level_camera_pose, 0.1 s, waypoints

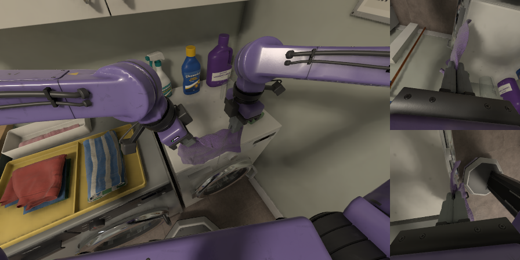R 125 346 281, 0 100 1, 42 0 -91, 5. L -18 318 214, 38 91 19, -43 -1 90, 6. Base. Head -8 52. Camera 565, 0 79 61, 100 0 0
R531586320500600501542500409005 L496580304538591519457499590006 B500500500 E500500

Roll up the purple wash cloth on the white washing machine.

R530599318500600500542500409000 L495589301538591518457500591007 B500500501 E501500
